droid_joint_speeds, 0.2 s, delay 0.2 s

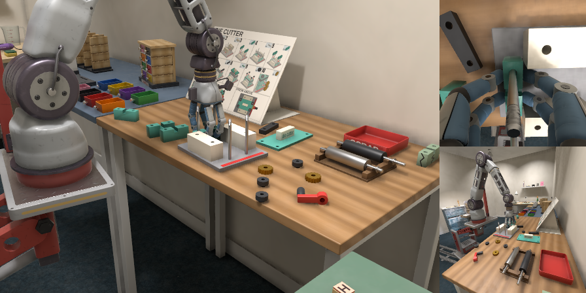R joints -8 25 128 -1 27 91, 712 54 861, 1 -1 -100, 12 -99 1, 21, tips 19 -17 146, 18 19 147, -18 19 146, -18 -17 146. Torso joints 383. Base. Camera 182 -938 1279, 46 80 -38, 87 -50 0

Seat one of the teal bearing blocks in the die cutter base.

[0.00, -0.03, 0.00, 0.00, 0.03, 0.00, 0.71, 0.000, -0.052, 0.002, 0.000, 0.050, -0.004, 0.000, 0.050, 0.001, 0.000, -0.059, 0.002, 0.000, 0.000, 0.000, 0.00]
